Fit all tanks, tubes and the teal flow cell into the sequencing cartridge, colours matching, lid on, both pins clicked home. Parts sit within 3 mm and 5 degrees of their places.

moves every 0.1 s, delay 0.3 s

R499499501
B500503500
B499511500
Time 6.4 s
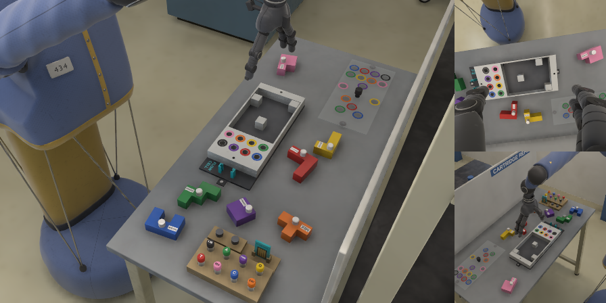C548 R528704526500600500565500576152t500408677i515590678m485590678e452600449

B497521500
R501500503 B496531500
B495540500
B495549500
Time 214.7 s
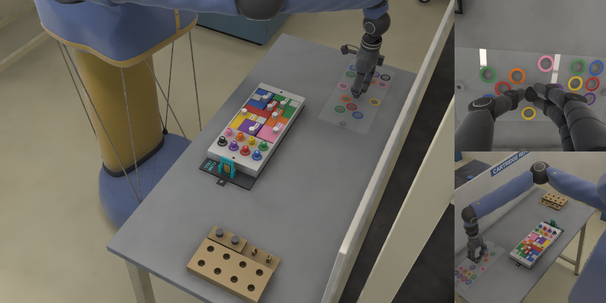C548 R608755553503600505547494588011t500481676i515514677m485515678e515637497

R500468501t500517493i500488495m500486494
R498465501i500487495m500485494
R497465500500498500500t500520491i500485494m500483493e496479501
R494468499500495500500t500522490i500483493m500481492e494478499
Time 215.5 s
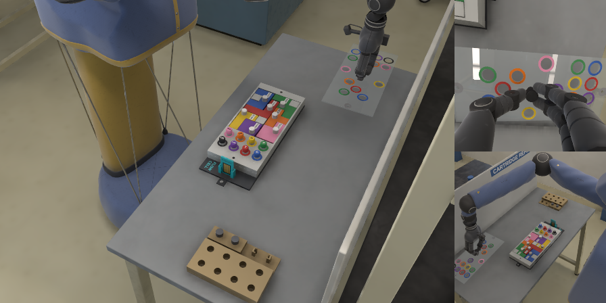C548 R605735552503600505538494592010t500482676i515514678m485516678e511622495

R469496488498468500500e484481485
R468498487498466500500e484479487
R469498488498466500500e483480486
R468498487498466500500e483483486
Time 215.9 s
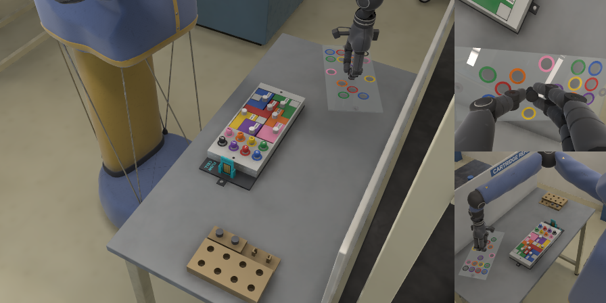C548 R595732547503600504502496600010t500482676i515514678m485516678e505616489

R468498487499466500500e482482487
R468498487499466501500
R469498488498466501500
R469498488498466501500
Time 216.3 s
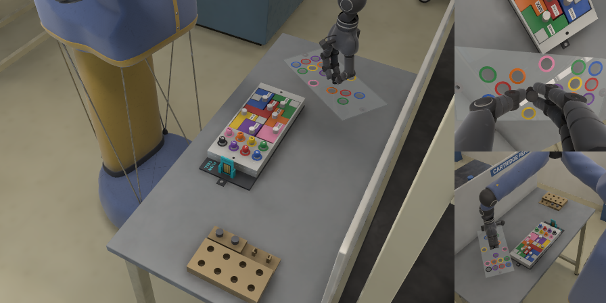C548 R580732540502600502447499585010t500482676i515514678m485516678e495604481

R469498488499466501500
R469498487499467501500e482482492
R468499488499466501500e482481494
R468498488499466501500e482483494
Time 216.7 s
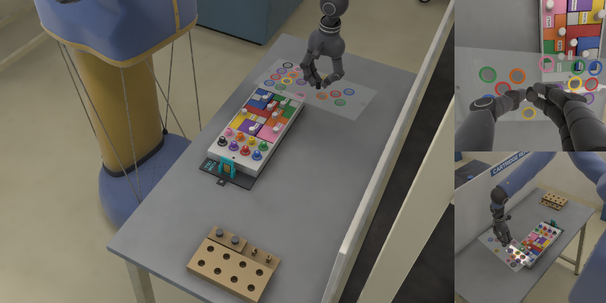C548 R566732534500600500412500548010t500482676i515514678m485516678e487596476

R469498488499466502500e483485494
R469498488499466502500e483485494
R469498487499466502500e483485495
R469498488499466502500e482485495
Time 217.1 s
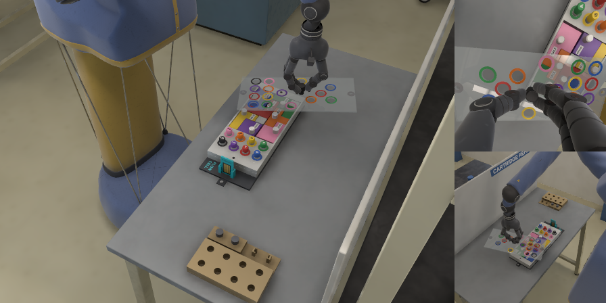C548 R554732529500600499400500505010t500482676i515514678m485516678e481590474

R468498488499466502500e482486496
R469499489499467502500e482487495
R471500488499469502500e484490495
R474502490500472503500e488493496
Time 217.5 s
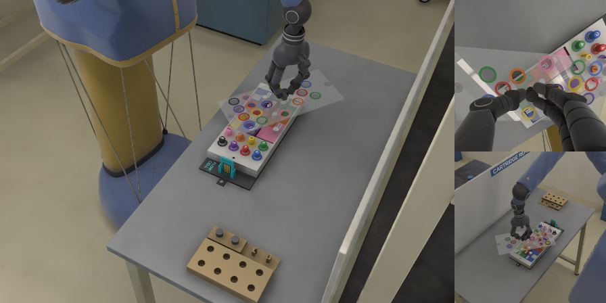C548 R539732522499600496414497450010t500482676i515514678m485516678e470581471

R478505492500476502500
R483508493499481502500e494508488
R489510497499488502500e499518484
R496510499500495501500e503520486
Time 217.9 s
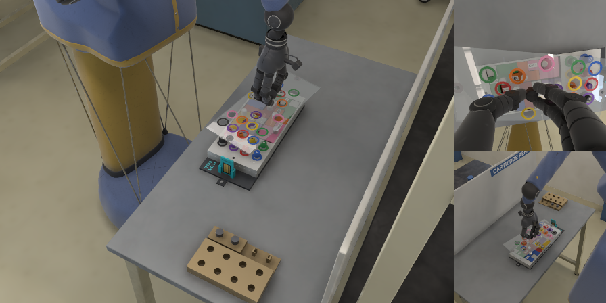C548 R528734517498600495442495419010t500482676i515514678m485516678e464577469

R499506501e502512491
hold
hold
hold
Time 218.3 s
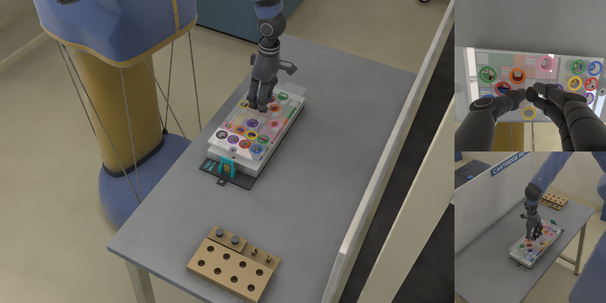C548 R525738516497600495452494413010t500482676i515514678m485516678e464583464

hold
hold
hold
R501500501498499501500
R501502500
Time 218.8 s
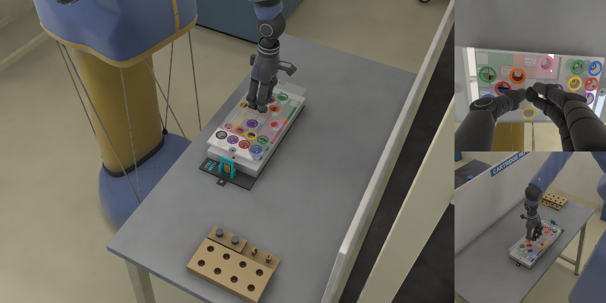C548 R525738516497600495452494413010t500482676i515514678m485516678e464583464

R501505501498499501500
R501507501
R500509501498500500500
R500510501499500500500
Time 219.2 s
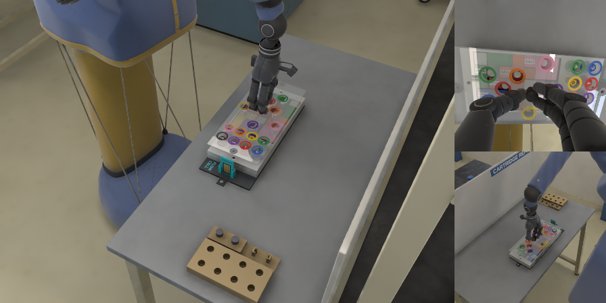C548 R525740515496600493453492412010t500482676i515514678m485516678e467583466

R500509501
R500507501
hold
hold
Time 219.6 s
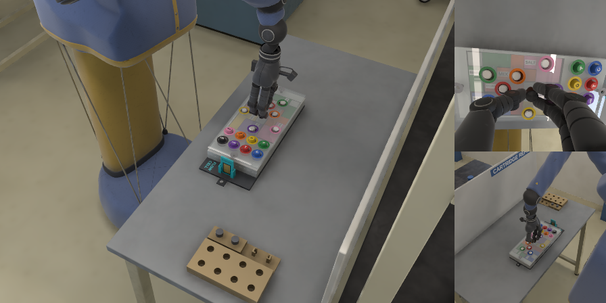C548 R526745515496600492453491412010t500482676i515514678m485516678e470587466

hold
hold
hold
hold
R500499502
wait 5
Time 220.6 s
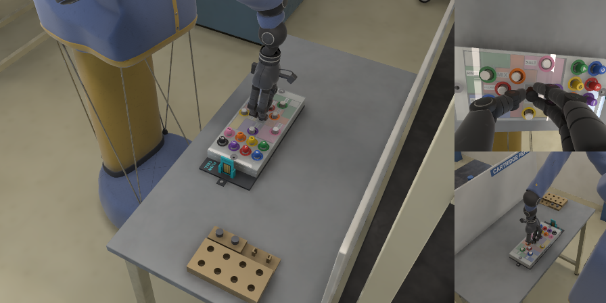C548 R525746515496600492453491412010t500483676i515514677m485516678e471587466

hold
R499499501
R498499500
hold
hold
R500499501
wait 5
R501499501500501500500
R502499502500501501500
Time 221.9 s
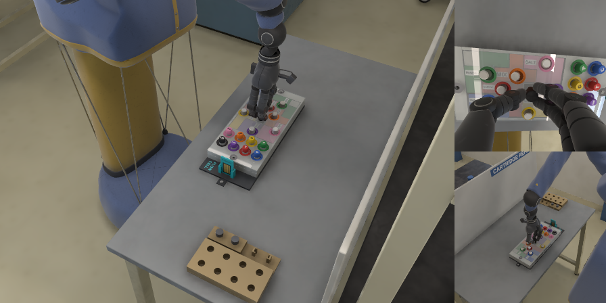C548 R525746515496600492453491412010t500482676i515514677m485516678e470587465

hold
hold
hold
hold
hold
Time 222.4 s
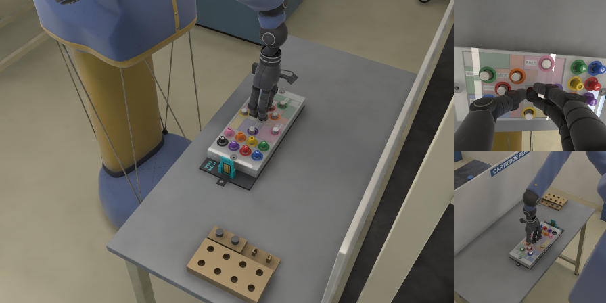C548 R526746515495600492452490413010t500483676i515514677m485516678e471588466

hold
Rt500511496i500492497m500490496
Rt500499500i500499500m500499500
Rt500498500i500501500m500501500
Rt500497500i500503500m500503500
Rt500497500i500504500m500504500
Rt500495500i500507500m500506500
Rt500495500i500507500m500506500
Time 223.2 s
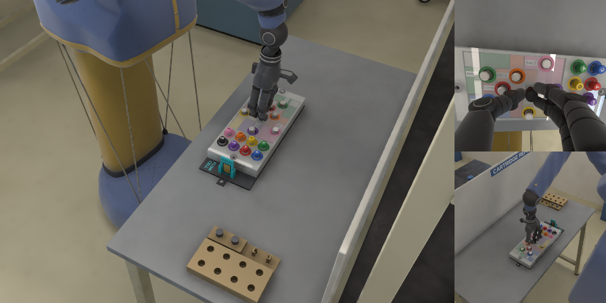C548 R526746515495600492452491413014t500480676i515515678m485517678e471588466

Rt500498500i500505500m500504500
Rm500501500
hold
hold
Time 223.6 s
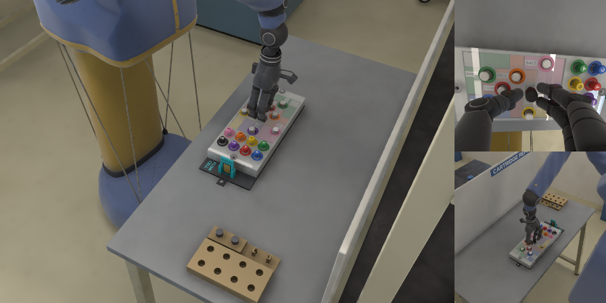C548 R526746515495600492452490413026t500475676i515523678m485524678e471588466

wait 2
R500498501
R500493501
R500486501
R499479502
R499475502e488484502
R500477502e489485503
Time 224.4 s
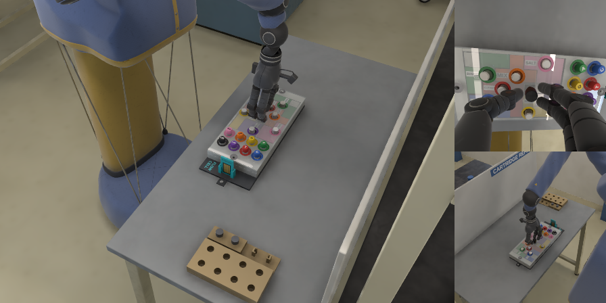C548 R526744515495600492452491413026t500475676i515524678m485523678e469586466

R501483502e492490501
R500491501e496496500
R500496501
hold
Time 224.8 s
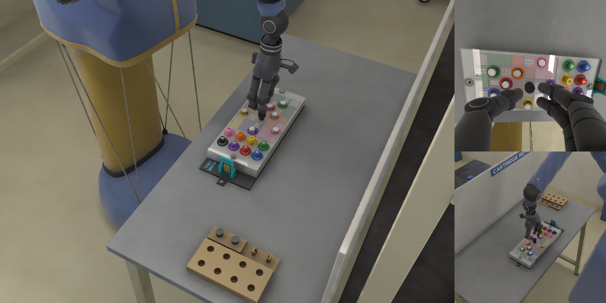C548 R525735515495600492452491413026t500475676i515524678m485523678e465580467

hold
hold
Rt500496502i500503501m500503501
Rt500480506i500519505m500519505
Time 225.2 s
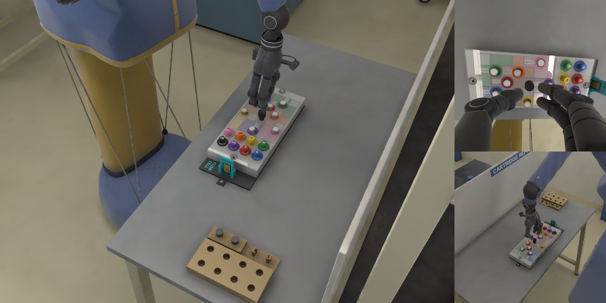C548 R526733515495600492452490413026t500475676i515524678m485523678e464579467

Rt500460507i500542506m500539505
Rt500443500i500558500m500556500
Rt500450494m500551495
Ri500530494
Rt500486496
hold
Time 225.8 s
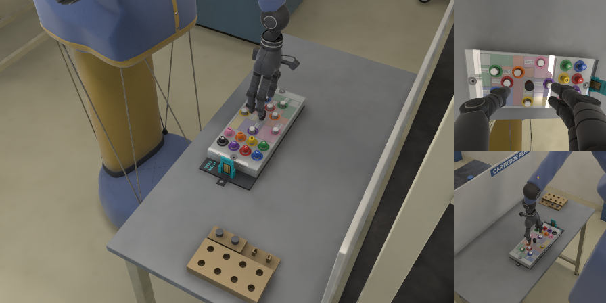C548 R526733515495600492452490413117t500429683i515570684m485567683e464579467

hold
R497499489t500509500i500493499m500492500
R494500475t500513500i500489499m500488500
R492500462i500490499e474513470
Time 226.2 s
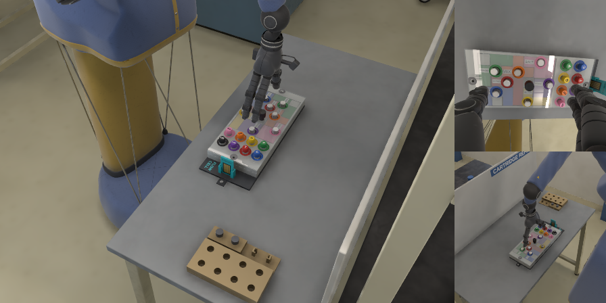C548 R526733515495600492452490413152t500407677i515589679m485590678e464579467

R490500454t500509499i500490499m500490499e467524459
R488501449500501500500t500507500i500488500m500489500e462532454
R488501448t500507500i500488500m500489500e463529460
R489501450t500506500i500488500m500488500e464529464
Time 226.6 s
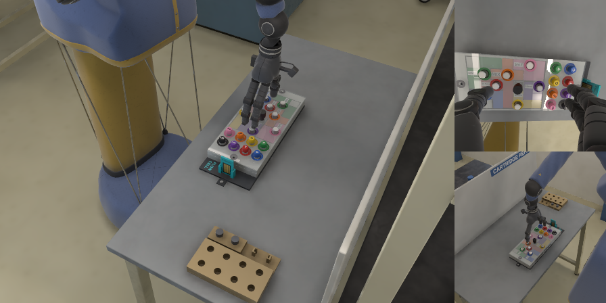C548 R523734503495600492452491413136t500420677i515578678m485578678e454584456

R490500451t500507500i500488500m500489500e465523471
R489500449499501500500t500507500i500488500m500489500e467514479
R489499449t500508500i500488500m500488500e469510483
R489500449t500508500i500488500m500488500e468522479
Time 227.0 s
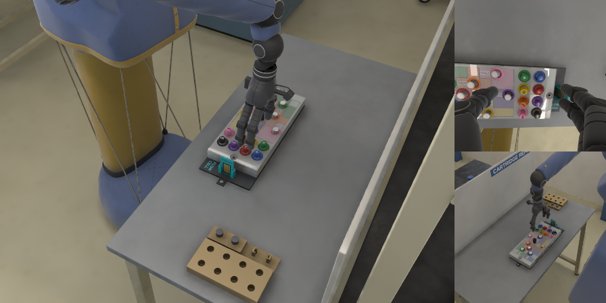C548 R518735480495600493452492413114t500428677i515564678m485565678e437596440

R489501450t500509500i500488495m500488498e469524480
R488501449t500509500i500488490m500488492e472515486
R489499450t500510500i500487484m500488487e476507491
R489500450499501499500t500509499i500488486m500488484e479507493
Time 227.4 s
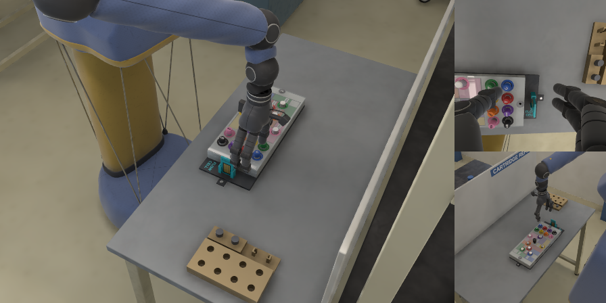C548 R514735460495600493451492413094t500436677i515552678m485553678e427600434

R489500451t500510497i500489492m500489489
R490501453t500512490i500490497m500490494
R490503455t500512485i500494499m500491498
R492506460t500512485i500494500e489520491
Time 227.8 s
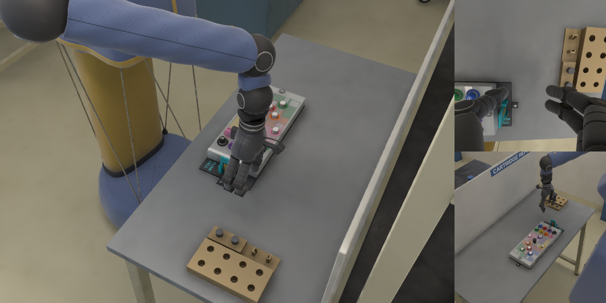C548 R509736434496600493450492414063t500449677i515533662m485535664e413605428

R492508465498501500500t500510490i500495500m500495500e491524490
R493514474t500508496m500496500e496521492
R496518484t500506499
R499522494t500505500m500498500
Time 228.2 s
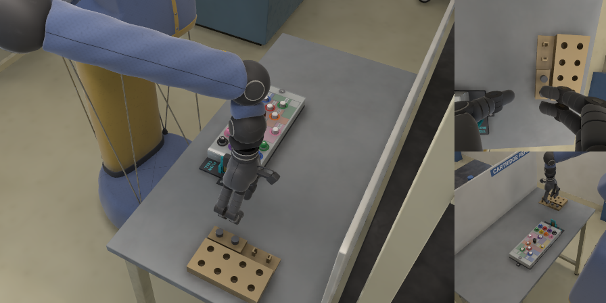C548 R505739415496600493450492414039t500464661i515525660m485525660e407612425

R500521499t500506500
R500518502t500504499i500498499m500499499
R500513502t500507498i500494498m500495498
R500506502t500501499i500498499m500499499
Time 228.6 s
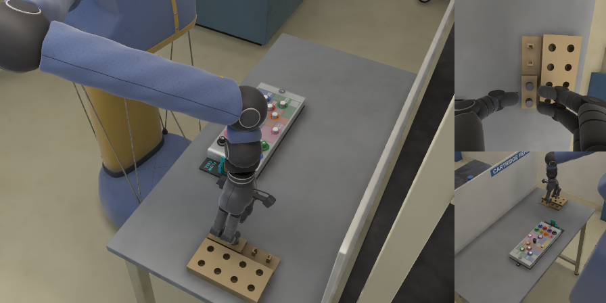C548 R503747408496600492449491414028t500472659i515522660m485522660e408618423

R500501502500500500500t500505498i500496498m500495498
Rt500500501i500503501m500502501
hold
R499498501
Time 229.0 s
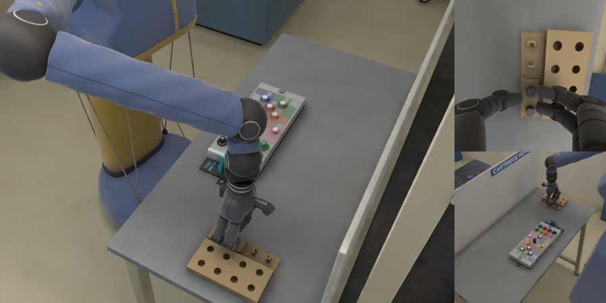C548 R503753409496600492449491414019t500477657i515519659m485520659e409620423

Rt500499501
hold
R500497501
hold
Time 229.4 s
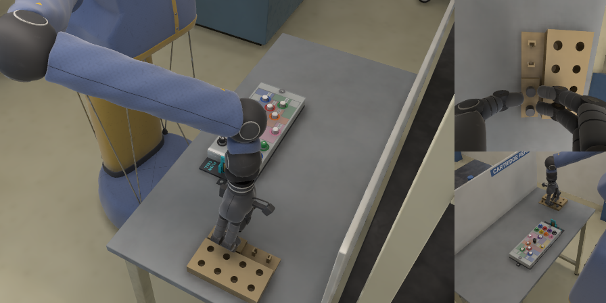C548 R503753409496600492449491414021t500478658i515521660m485521660e409620423

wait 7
R500499502
hold
hold
hold
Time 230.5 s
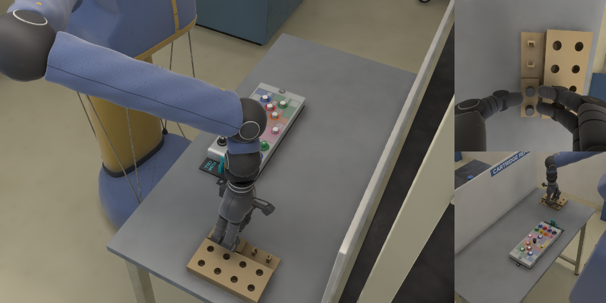C548 R503752409496600492449491414021t500477658i515521660m485521660e409620423

R500506500
R501514499e503517496
R501515499e502521495
R500511500e499520495
hold
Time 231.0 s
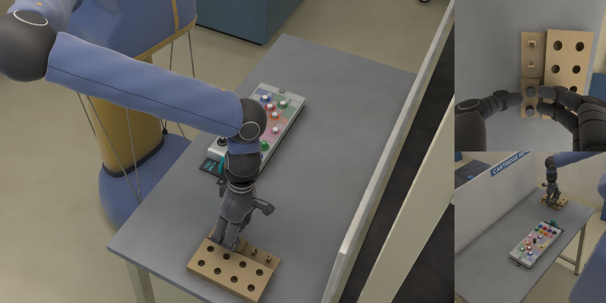C548 R503755408495600492449491414021t500477658i515521660m485521660e409623422

R499500502
hold
Ri500501501
Rt500505500i500497501m500497501
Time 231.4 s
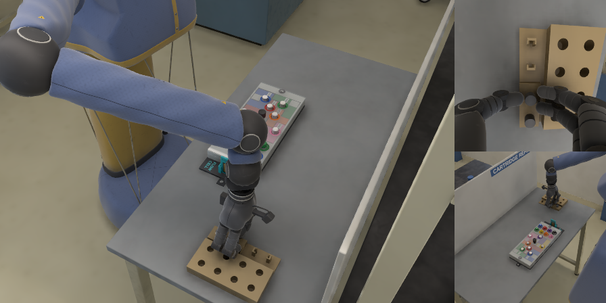C548 R503759408495600492449491414021t500477658i515521659m485521660e409627421

Ri500496501m500496501
Rt500505500m500496500
Rt500504500i500495500m500495500
Ri500495500m500495500
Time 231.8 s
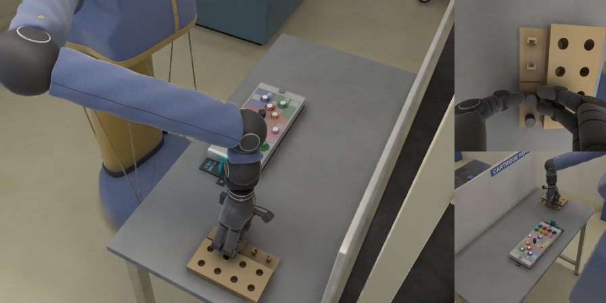C548 R503759408495600492449491414016t500481658i515519660m485519660e409627421

Rt500498500i500495500m500495500
Rt500500499i500500499m500499499
Rt500504497i500498498m500498498
Rt500508495i500497497m500497497
